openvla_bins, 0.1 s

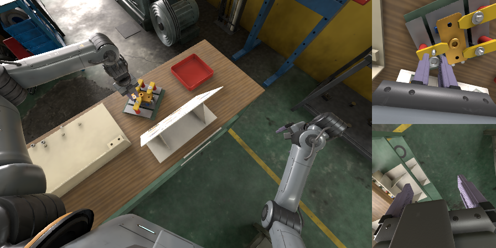R 475 79 666, 0 36 93, 36 87 -34, 94. L -275 -146 737, 0 36 93, 71 -66 26, 22. Base. Camera 776, 0 -36 -93

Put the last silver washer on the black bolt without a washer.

128 128 128 128 128 128 255 128 130 134 128 128 128 0 128 128 128
